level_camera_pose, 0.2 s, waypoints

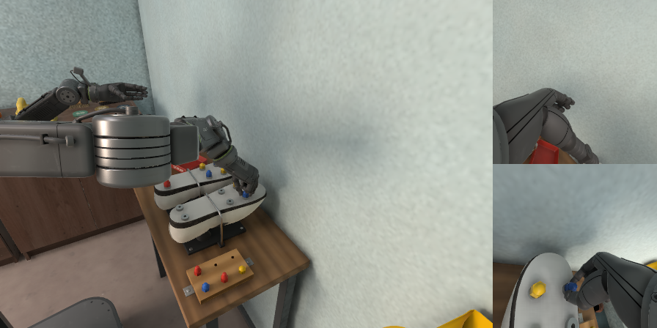R 12 458 587, 0 100 1, 99 1 -11, 4, tips 13 28 104, 13 52 105, 6 37 53, -8 34 48, -18 34 43. L -368 291 901, 93 9 -36, -36 -2 -93, 81, tips 13 10 103, 18 -89 104, 3 -89 105, -11 -90 102, -24 -88 86. Base. Camera 592, 2 53 85, 100 -3 0
R503614397500600501599501489004t500500500i500500500m500500500r500500500l500500500 L408573475593509464464498407081t500500500i500500500m500500500r500500500l500500500 B500500500

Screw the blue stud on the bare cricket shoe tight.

R503614397500600500597500477002i500501500m500499501l500499501
